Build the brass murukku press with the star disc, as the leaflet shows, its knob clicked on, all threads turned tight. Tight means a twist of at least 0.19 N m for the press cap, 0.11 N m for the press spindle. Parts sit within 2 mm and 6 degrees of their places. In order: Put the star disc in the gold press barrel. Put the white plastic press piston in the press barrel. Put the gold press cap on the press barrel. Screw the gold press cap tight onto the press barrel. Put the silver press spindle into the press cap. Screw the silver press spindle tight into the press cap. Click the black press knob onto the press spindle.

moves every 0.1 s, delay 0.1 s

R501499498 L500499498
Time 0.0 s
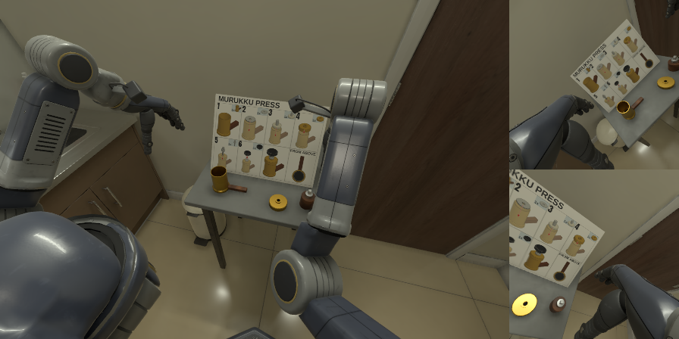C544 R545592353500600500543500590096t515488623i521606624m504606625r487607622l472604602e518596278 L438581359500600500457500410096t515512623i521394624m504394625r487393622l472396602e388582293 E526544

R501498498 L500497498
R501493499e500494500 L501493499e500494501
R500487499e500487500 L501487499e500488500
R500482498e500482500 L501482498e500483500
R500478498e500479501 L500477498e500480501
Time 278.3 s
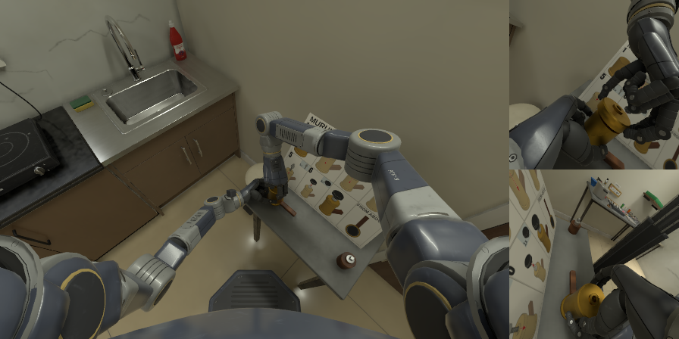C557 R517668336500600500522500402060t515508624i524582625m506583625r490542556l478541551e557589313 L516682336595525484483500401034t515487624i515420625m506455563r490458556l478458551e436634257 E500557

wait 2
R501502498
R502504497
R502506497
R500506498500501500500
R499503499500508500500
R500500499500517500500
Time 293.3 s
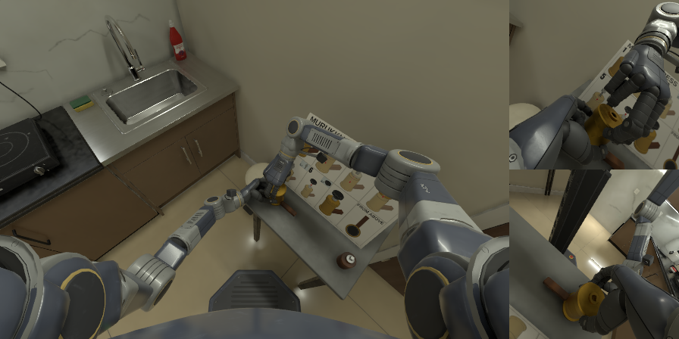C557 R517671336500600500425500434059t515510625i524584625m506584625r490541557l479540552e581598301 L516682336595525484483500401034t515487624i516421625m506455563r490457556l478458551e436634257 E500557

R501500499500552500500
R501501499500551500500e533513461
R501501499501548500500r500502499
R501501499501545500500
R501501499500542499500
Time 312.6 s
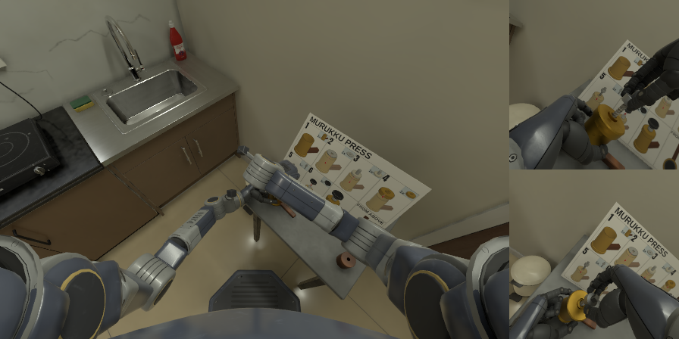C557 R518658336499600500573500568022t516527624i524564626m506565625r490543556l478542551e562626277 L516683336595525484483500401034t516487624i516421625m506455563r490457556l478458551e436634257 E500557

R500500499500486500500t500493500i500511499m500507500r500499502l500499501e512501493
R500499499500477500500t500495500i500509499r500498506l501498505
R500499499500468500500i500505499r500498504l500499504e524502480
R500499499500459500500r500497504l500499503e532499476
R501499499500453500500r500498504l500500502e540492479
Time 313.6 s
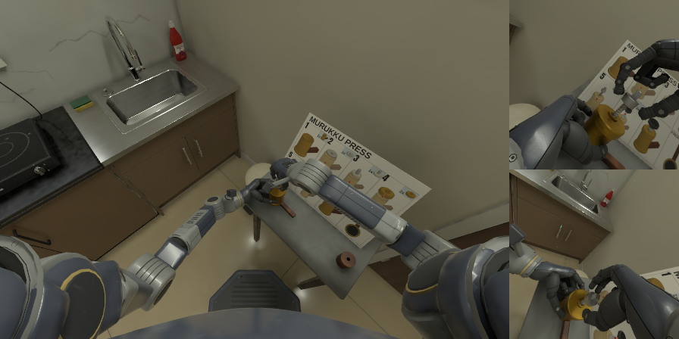C557 R517659336500600500450500587037t516521624i524573625m506572625r490539565l478540557e598611271 L516683337595526484483500401034t516487624i516421625m506455563r490457556l478458551e436634258 E500557

R501498501500459501500r500501501l501500501 Lt504474496
R500498501499460501500e509464528
R500498502500460500500l500500501
R499498502500460500500l500499501
R498498500500457501500
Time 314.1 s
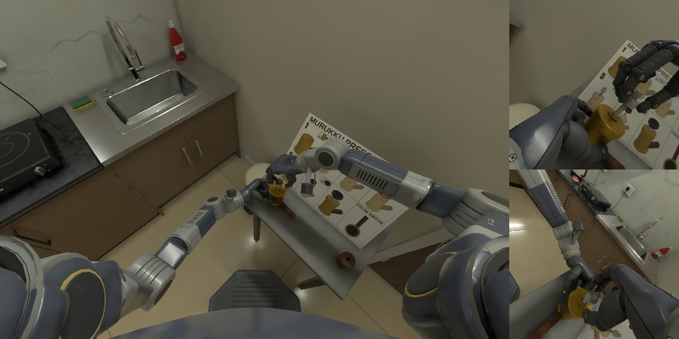C557 R518659336501600500404501527037t516521624i524573625m506572625r490540566l479540559e602595284 L516683336595526484483500401034t516487625i516421625m506455563r490457556l478458551e436634258 E500557

R498498499500452501500
R498499499500449501500e469493536
R498499500500449500500
R498499500500449500500
R499499499500449500500e456486534
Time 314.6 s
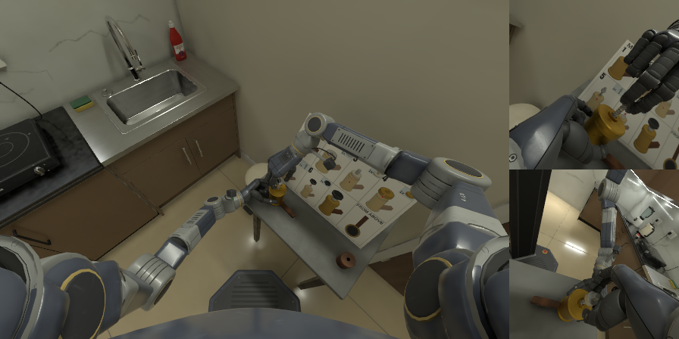C557 R518659336500600500420500441037t516521624i524573625m506572625r490540566l479539559e585591302 L516683336595526483483500401034t516487625i516421625m506455563r490457556l478458551e436634257 E500557

R499499498500449500500
R500499499501449500500e455485525
R500499499500451500500t499505500i500496500m501496500
R500499499500457500500
R499500498500465500500i500496500m500496500
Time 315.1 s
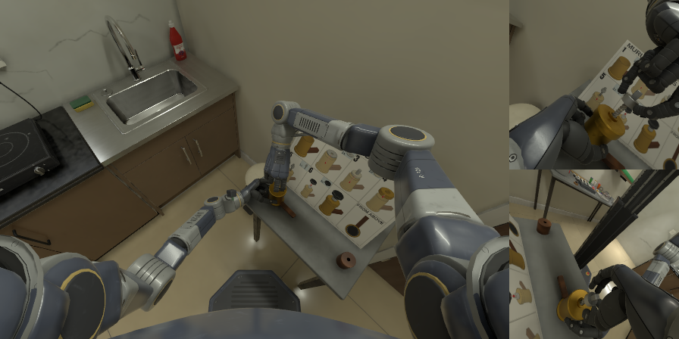C557 R518658336500600499500499400033t515523624i524571625m506570625r490540566l479539559e564584313 L516683336595525483483500401034t516487625i516421625m506455563r490457556l478458551e436634257 E500557

R500500499501473500500t500504500i500496500m500496500e483492506
R500500499501482499500t500504500i500496500m500496500
R500499499500492499500t500504500i500496500m500496500
Rt500504500i500496500m500496500
Rt500499500i500496500m500501500
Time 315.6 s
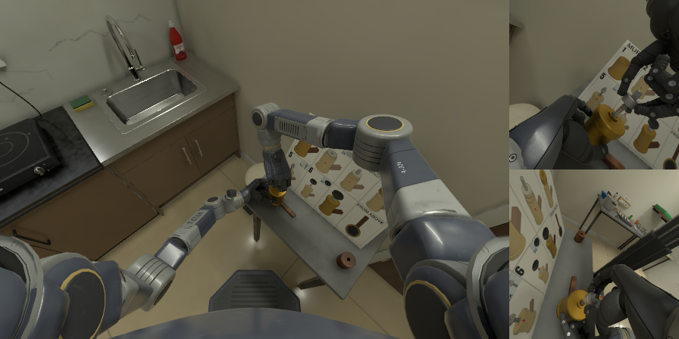C557 R518658336501600500535500407022t515528625i524565625m506565625r490540566l479539559e559582315 L516682336595525484483500401034t516487625i516421625m506455563r490457556l478458551e436634257 E500557

Ri500496500m500501500
Rt501506499i499499500m500497499
Rt501512497i499496499m500493498r500500497l501501498
R500500499500504501500t501510498i499498499m500495499
R500500499500512500500t501510497i499496498m500495498r500500497l501500497
R500500499500521500500t501511497i499495498m499494498r500500497l500500498
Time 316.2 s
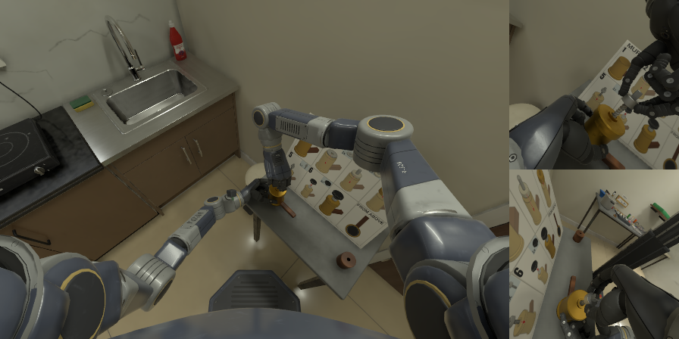C557 R518658336500600500527500404020t515530624i524564625m507565625r490540563l479540557e560583315 L516683336595525484483500401034t516487625i516421625m506455563r490457556l478458551e436634257 E500557

R500500499500529500500r500500497l500500498
R500500498500537500500t501511497r500500497l500500498e525508491 Lt503474495
R500500498501545500500r500500497l500501498
R500500499501549500500l500501498e541511481
R501500499500551500500m500494498r500501497l500501498
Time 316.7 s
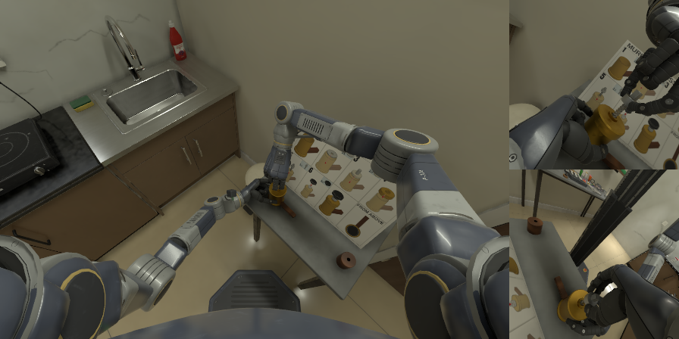C557 R518659336501600500456501410019t515530624i524564625m506564625r490540559l479540554e576588308 L516683336595525484483500401034t516487625i516421625m506455563r490457556l478458551e436634257 E500557

R501501499500551500500e543513471
R500501499500551500500t501512497m500493498l500501498
R500501499500551500500t501514496i499494498m500492497r499501499e538512463
R501501499500551500500t501515495i499493498
R501501499501549500500t501513496r499501499e528504468
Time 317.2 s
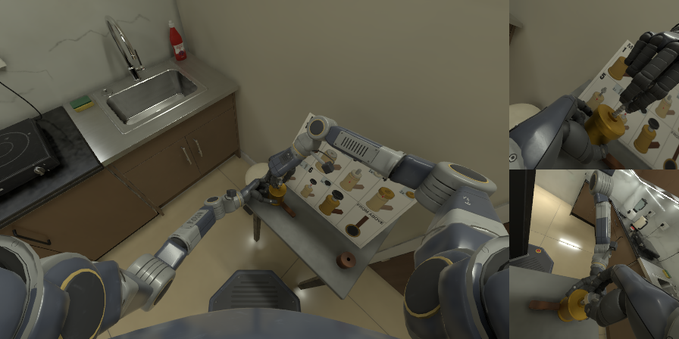C557 R518659336500600499401500485019t515531624i524563625m506564625r490541557l478542551e597595290 L516683336595526484483500401034t516487625i516420625m506455563r490457556l478458551e436634257 E500557

R500501499500545500500t501515495r500502499e521504472
R500501499500542500500t501516495m499491496e511513473
R500501499500541499500t501513496m500492497e504520474
R500501498500541499500t500511497i499495499m500493498
R500501499500542500500t501513496i499494498m500492497
